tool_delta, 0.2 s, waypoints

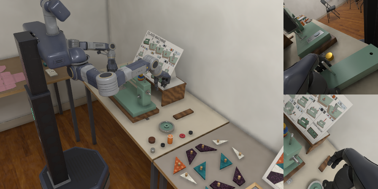R 116 829 1319, -1 100 0, 69 1 73, 39, tips 15 20 125, 23 73 125, 6 73 125, -10 40 66, -21 39 59. L -255 1064 1842, -19 98 -7, -35 0 94, 49, tips 16 -14 124, 21 -79 125, 4 -79 125, -13 -79 122, -28 -78 109. Base. Camera 1879, 0 56 83, 100 -1 0

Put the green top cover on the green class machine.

R500500500500500499501t500500500i501501500m500501500l500500499 L501500495500500498486t503454484i500526494m500515496r500506499l500503500 B500499500
